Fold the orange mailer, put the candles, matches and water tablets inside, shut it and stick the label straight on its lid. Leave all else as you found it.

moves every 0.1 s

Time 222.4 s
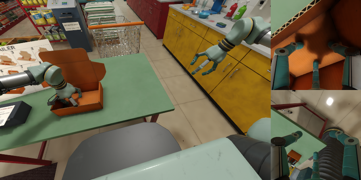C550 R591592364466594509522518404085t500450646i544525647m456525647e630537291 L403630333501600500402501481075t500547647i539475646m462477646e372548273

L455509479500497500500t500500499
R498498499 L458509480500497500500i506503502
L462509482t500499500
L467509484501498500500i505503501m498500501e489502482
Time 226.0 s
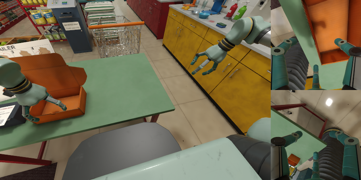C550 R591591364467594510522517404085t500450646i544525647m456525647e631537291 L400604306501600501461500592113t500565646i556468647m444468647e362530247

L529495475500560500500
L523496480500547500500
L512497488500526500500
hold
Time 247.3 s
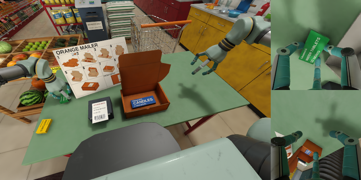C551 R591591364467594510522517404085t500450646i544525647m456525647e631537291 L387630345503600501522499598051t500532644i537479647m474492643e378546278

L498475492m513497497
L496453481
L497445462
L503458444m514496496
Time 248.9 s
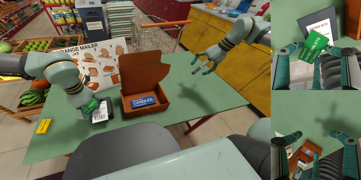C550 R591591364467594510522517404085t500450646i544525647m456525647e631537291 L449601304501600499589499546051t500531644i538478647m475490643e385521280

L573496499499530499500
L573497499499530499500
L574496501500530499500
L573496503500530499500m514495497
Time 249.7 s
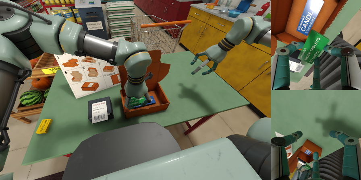C550 R591591364467594510522518404085t500450646i544525647m456525647e630537291 L503599314500600497596499474051t500530644i538478647m476489644e435518304

L537509551t500495499i475513492
L526519547
L513518530
L504508513
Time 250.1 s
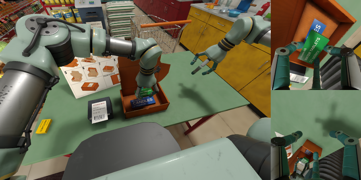C551 R591592364467594510522517404085t500450646i544525647m456525647e630537290 L513605329500600496596499473051t500530644i538478647m476489644e449525307

hold
hold
hold
L500516499
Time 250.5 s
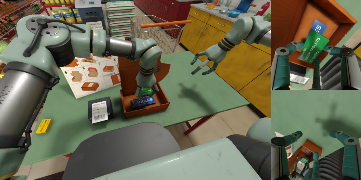C551 R591591364467594510522518404085t500450646i544525647m456525647e630537291 L513605329501600497596499473051t500530644i538478647m476489644e449526307

L500533500
L499545499
L499542499
L499532498
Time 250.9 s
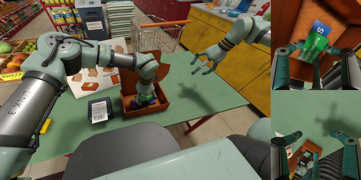C551 R591591364467594510522517404085t500450646i544525647m456525647e630537290 L513619330501600497596499473051t500530644i538478647m476489644e450535309

L499520498
L499509499
Lt500496499i474513492m515495496
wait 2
Lt500498499i486507497m506500498
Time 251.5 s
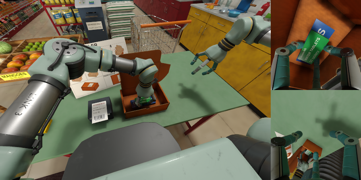C551 R591591364467594510522518404085t500450646i544525647m456525647e630537290 L513625330501600497596499473051t500530644i538478647m476489644e451539309

Lt500500499i500500501m500501500
Lt500502500i501499500m499499500
Lt500503500i502499500m498497500
Lt500504500i502499499m497496500
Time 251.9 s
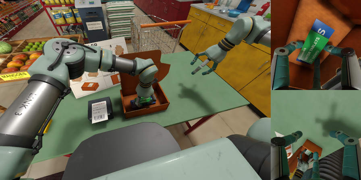C551 R591591364467594510522517404085t500450646i544525647m456525647e630537290 L513624330501600497596499473056t500532644i541476647m474489644e451539309

Lt500511501i505497499m488491501
Lt500516502i511494500m483488502
Lt500514502i508496500m486489502
Li502499500m491493501
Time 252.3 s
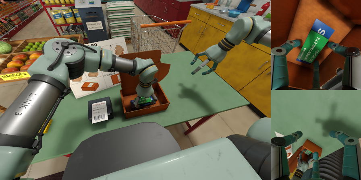C551 R591591364467594510522517404085t500450646i544525647m456525647e630537291 L513624330501600497596499473085t500548646i550471647m459478646e451539309

Lt500504501i497502500
Lt500502500i495503500
hold
L499495498
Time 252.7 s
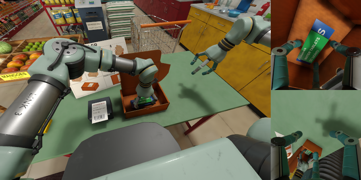C551 R591591364467594510522517404085t500450646i544525647m456525647e630537291 L513624330501600497596499473088t500552647i546474647m455475646e451539309

L499490498
L499479499
L499468499
L498457492
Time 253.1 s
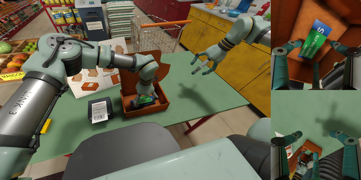C551 R591591364467594510522517404085t500450646i544525647m456525647e630537290 L513618330501600497596499473087t500552647i545474647m455475646e450534309

L496450479
L486456464
L472472453500499500500
L458488449500495500500
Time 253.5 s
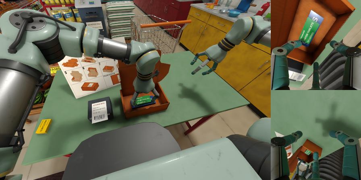C551 R591591364467594510522518404085t500450646i544525647m456525647e630537291 L508603319501600498596499473087t500552647i545474647m455475646e442522306

L448496452500489501500
L442498461500485501500
L437499471499483501500
L433500480499483500500
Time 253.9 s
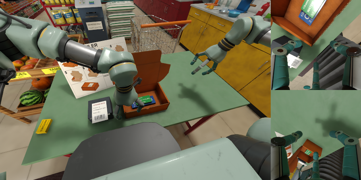C551 R591591364467594510522517404085t500450646i544525647m456525647e630537291 L488602304501600498599499489087t500552647i545474647m455475646e422518301

L430500486500483501500
L429500488500483501500
L430500489500483501500
L431500489500483501500
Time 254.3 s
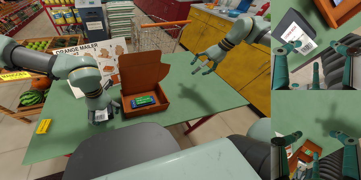C551 R591591364467594510522517404085t500450646i544525647m456525647e631537291 L463602300501600499599499511087t500552647i545474647m455475646e397519289

L430501490500484501500
L430501490500484501500
L430502490501483501500
L430504491501483501500e457508442
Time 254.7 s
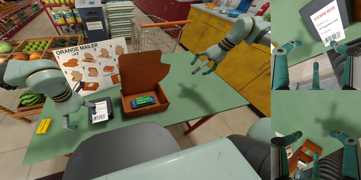C550 R591591364467594510522517404085t500450646i544525647m456525647e631537291 L437603297501600499595500532087t500552647i545474647m455475646e376521269

L430507492501483501500
L431510494500484501500
L432514495500483501500e472527448
L432516496500486501500e477531452
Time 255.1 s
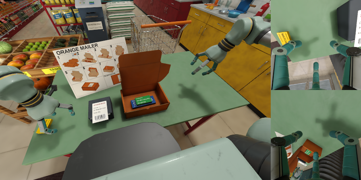C550 R591592364467594510522518404085t500450646i544525647m456525647e631537291 L412607295501600500586500552087t500552647i545474647m455475646e363527248

L432519497501490501500e481533455
L432519497
L433520497500498501500e491524469
L446516497e495517479
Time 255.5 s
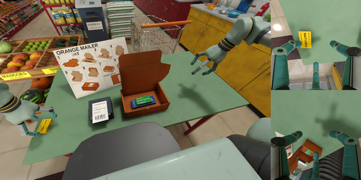C550 R591591365467594510522518404085t500450646i544525647m456525647e631537291 L387615294500600500581499559087t500552647i545474647m455475646e357538232

L469509498e498510491
hold
hold
L501498499
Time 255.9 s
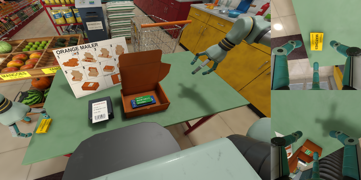C550 R591591365467594510522517404085t500450646i544525647m456525647e631537291 L379617294500600500580500559087t500552647i545474647m455475646e357540229

hold
hold
L501515500500501500500t500496500i496502500m504502500
L502530501t500488500i490506500m511506500
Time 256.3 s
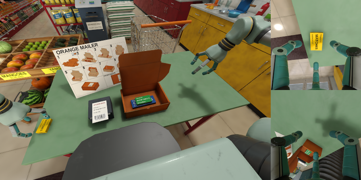C550 R591591365467594510522518404085t500450646i544525647m456525647e631537291 L379618294500600500581500559086t500551646i544474647m456475646e357541229

L502537500500501500500t500488500i490506500
L501531500t500488500i490506500m510506500
L500519499t500488500i489506500m510506500
Lt500488500i489506500m510505500
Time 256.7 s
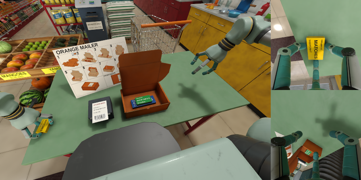C550 R591591364467594510522517404085t500450646i544525647m456525647e631537291 L379630294500600500581500558056t500535647i532482647m469482646e357545232

Lt500488500i489506500m510505500
Lt500497499i495503498m504502499
Lt500491496i487508494m512507495
Lt500485493i479513490m519512491
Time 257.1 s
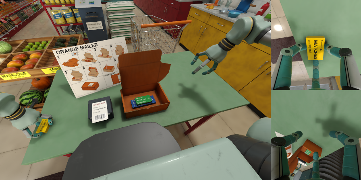C550 R591591365467594510522518404085t500450646i544525647m456525647e631537291 L379630294500600500581500558050t500532647i529482647m472483647e357545232

Lt500483493m520512491
Li482515492m514508494
Li484517492m510505496
Li484519491m508504497
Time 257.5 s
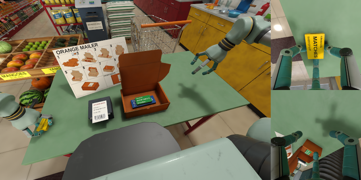C550 R591591365467594510522517404085t500450646i544525647m456525647e631537291 L379630294500600500581500558041t500530646i525481646m479488644e357545232

hold
Li485519491
hold
Li486520491
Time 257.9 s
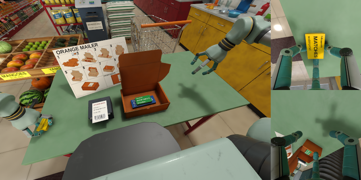C550 R591591365467594510522517404085t500450646i544525647m456525647e631537291 L379630294500600500581500558041t500531646i526482646m479488644e357545232

hold
L500495499
L503473499i486520492m506503498
L509450500
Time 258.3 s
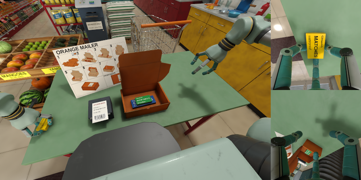C550 R591591364467594510522517404085t500450646i544525647m456525647e631537291 L379629294500600500581500558041t500531646i527483646m480488644e357544232

L529445502
L549455502500501500500i485521491m505503498
L564468504500506500500e509479536
L569474504500513500500m503503499e513477544
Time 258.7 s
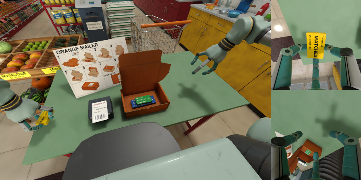C550 R591591365467594510522518404085t500450646i544525647m456525647e631537291 L394610295499600501582500557042t500531646i528484646m481488644e358537236

L571478505499520500500
L572481504499525499500
L572483505500527499500
L573487505500528499500
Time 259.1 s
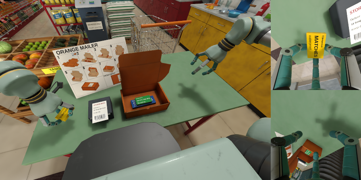C550 R591591364467594510522517404085t500450646i544525647m456525647e631537291 L421603297499600500595501531042t500532646i528484646m480488644e366529256

L573491505500529499500t501483494m502502499
L574494505500529499500
L573496506500528499500
L573496506500528499500
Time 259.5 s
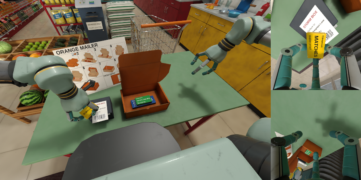C550 R591591364467594510522517404085t500450646i544525647m456525647e631537291 L448601300499600500600501494042t500531646i528484646m480488644e383525280

L573496506500528499500t501483494m501502500e564491550
L573497506500528499500
L573497506500528499500
L572497508500528499500
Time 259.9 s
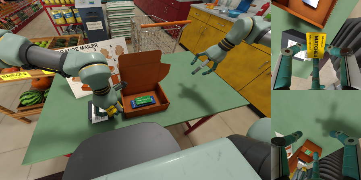C551 R591591364467594510522517404085t500450646i544525647m456525647e631537291 L475600302499600500591501459042t500531646i528484646m480488645e408522297

L569496516500528499500
L564496528501527499500
L554496542501520499500t501483494i484519491m500503500
L544498553501512499500
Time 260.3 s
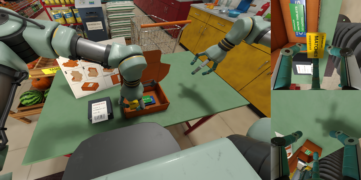C551 R591592364467594510522517404085t500450646i544525647m456525647e630537291 L497600310500600500574500433042t500531646i528484646m480488645e432521305

L530509556
L520519552
L509518534501500500500t501483494m502501499
hold
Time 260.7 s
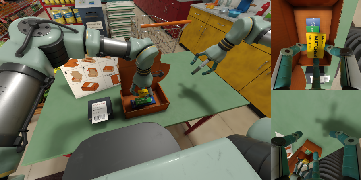C551 R591592364467594510522517404085t500450646i544525647m456525647e630537290 L509605331500600499569500428042t500531646i528484646m479489645e445527307

hold
hold
hold
hold
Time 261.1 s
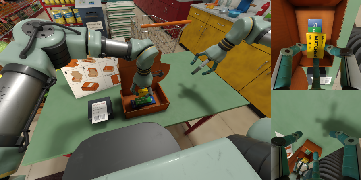C551 R591591364467594510522518404085t500450646i544525647m456525647e630537291 L509605332500600500569500428042t500531646i528484646m479489645e445528307

hold
L499514499
L499528499
L499536498
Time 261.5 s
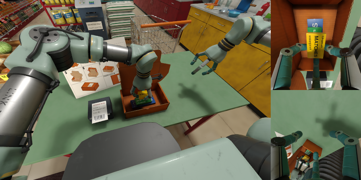C551 R591591364467594510522517404085t500450646i544525647m456525647e630537291 L509612332500600500570500428042t500531646i528484646m479489645e445531308

L499532499
L499524499
L499516499
L499507499
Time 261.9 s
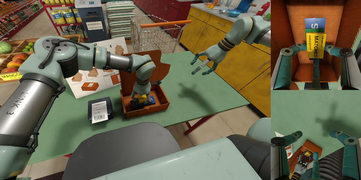C551 R591591364467594510522517404085t500450646i544525647m456525647e630537290 L509621332500600500570500428042t500531646i528484646m479489645e446537309

Lt501483494i484520491m501500500
L499499499
hold
hold
Rt500509500i493496500m507496500 Lt500491497i491509496
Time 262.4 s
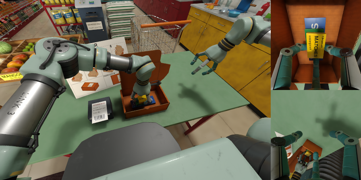C551 R591591364467594510522518404085t500450646i544525647m456525647e630537290 L509621332500600500570500428042t500531646i528484646m479489645e446538309

Rt500512500i490494500m510494500 Lt500501500i499500500m500501500
Rt500512500i490494500m510494500 Lt500502500i501500500m499499500
Rt500503500i497498500m503498500 Lt500502500i503500500m497498500
Rt500508499i490494498m510494498 Lt500503500i503499500m496497500
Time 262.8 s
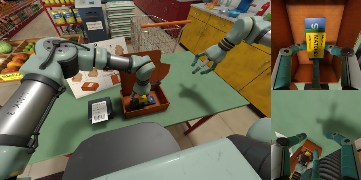C551 R591591364467594510522517404062t500462646i534519647m466520647e630537290 L509621332500600500570500428048t500535646i530482646m477488645e446538309

Rt500503500i497498500m503498500 Lt500507500i507497500m489493501
Rt500501500i497499500m503499500 Lt500516500i514493500m482489501
Rt500511497i486492495m514492495 Lt500522500i519489500m477486501
Rt500500501i499500500m501500500 Li515491500m481488500
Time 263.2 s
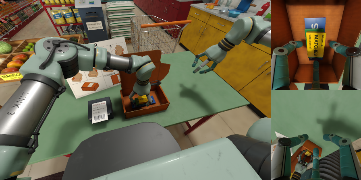C551 R591591364467594510522517404040t500471645i524514644m476514644e630537290 L509621332500600500570500428089t500554647i546473647m457475647e446538309

Rt500507499i492495498m508495498 Lt500509500
Rt500495502i506504503m494504503 Lt500503500
Ri505503502m495503502
Lm499499500
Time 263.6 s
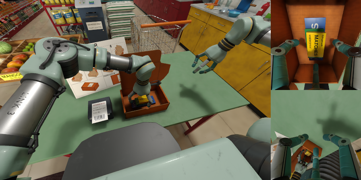C551 R591591364467594510522517404049t500467647i528516647m472516647e630537290 L509621332500600500570500428102t500559647i551470647m449470646e446538309

hold
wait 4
R493495499498503504500 L499496498
R483489501494508512500 L499490498
R475483503490513519500 L500479498
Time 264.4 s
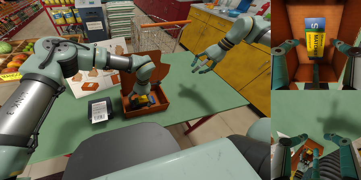C551 R588590364462592508518516403052t500466647i529517647m471517647e630537291 L509620332500600500570500428102t500559647i551470647m449470646e446537309

R471481503488515523500 L500468496
R469480503486515524500 L502466488498496500500
R467480502484515525500 L504476477496488499500
R467479503482514525500 L505487469493481499500
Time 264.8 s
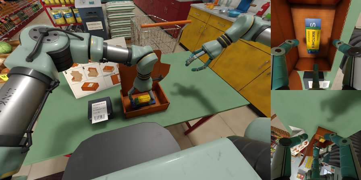C551 R576583366438578502496500400052t500466647i529517647m471517647e628537295 L510609328500600499574499432102t500559647i551470647m449470646e445530308

R468480503482512524500 L506493465492478499500
R469482503482510523500 L506493465492478500500
R469483503481509522500 L506494464493480500500
R468485502479508522500 L506494465494482501500
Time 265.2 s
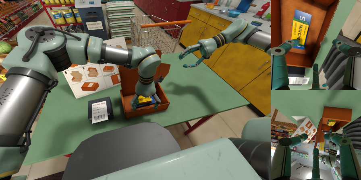C551 R565576367417556496486473405052t500466647i529517647m471517647e625539299 L513607315502599489589493455102t500559647i551470647m449470646e444531308

R464487501477507523500e487508517 L506494465494482501500e501509502
R463493500478506521500 L505504471495486501500
R464499499481505518500 L503524483497492500500
R466507498484503515500 L501542493
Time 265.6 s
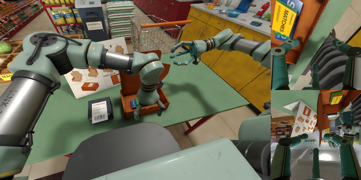C551 R551573368405531491490444418052t500466647i529517647m471517647e621543305 L515610305504599484596492473102t500559647i551470647m449470646e444536309

R467512497487502512500 L499549498499499500500
R474512496491501509500 L499543499
R485506496 L499530499
R495500497499500502500 L500520498
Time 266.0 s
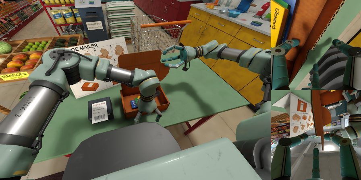C551 R542577367402518490496433426052t500466647i529517647m471517647e619547307 L515625305504598483596492474102t500559647i551470647m449470646e445547310

L500515498
L499511498
R499499499 L498510498
Li502501502
